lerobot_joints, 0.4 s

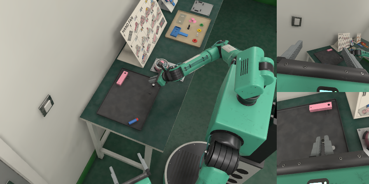R joints 24 52 -52 125 10 -71 -117, 545 -246 112, 72 0 -70, 1 -100 1, 10. L joints 3 36 52 130 -74 80 -15, 417 418 475, 72 -69 -7, -67 -73 13, 110. Torso joints 716. Base. Camera 251 718 1526, 20 -50 -84, -92 -38 1
{"right_j1.pos": 24.0, "right_j2.pos": 51.6, "right_j3.pos": -51.7, "right_j4.pos": 125.3, "right_j5.pos": 9.7, "right_j6.pos": -71.3, "right_j7.pos": -116.6, "right_grip.pos": 9, "left_j1.pos": 2.8, "left_j2.pos": 36.5, "left_j3.pos": 52.4, "left_j4.pos": 129.5, "left_j5.pos": -73.6, "left_j6.pos": 80.2, "left_j7.pos": -15.2, "left_grip.pos": 100, "t1.pos": 716.3, "forward.pos": 0.0, "left.pos": 0.0, "turn_left.pos": 0.0}

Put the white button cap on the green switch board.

{"right_j1.pos": 14.3, "right_j2.pos": 69.5, "right_j3.pos": -45.6, "right_j4.pos": 128.0, "right_j5.pos": 12.7, "right_j6.pos": -56.7, "right_j7.pos": -111.9, "right_grip.pos": 7, "left_j1.pos": 2.9, "left_j2.pos": 36.6, "left_j3.pos": 52.4, "left_j4.pos": 129.5, "left_j5.pos": -73.6, "left_j6.pos": 80.2, "left_j7.pos": -15.1, "left_grip.pos": 100, "t1.pos": 715.7, "forward.pos": 0.1, "left.pos": 0.0, "turn_left.pos": 0.0}
